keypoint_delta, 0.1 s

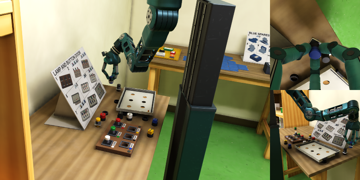R -87 617 1506, 0 100 0, 98 0 19, 16, tips 0 -17 152, 14 8 152, -14 8 152. Base. Camera 696, 4 42 91, 100 -9 0

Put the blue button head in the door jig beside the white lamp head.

R499482483514500502485500496t500511495i486492492m512493493 B500500500
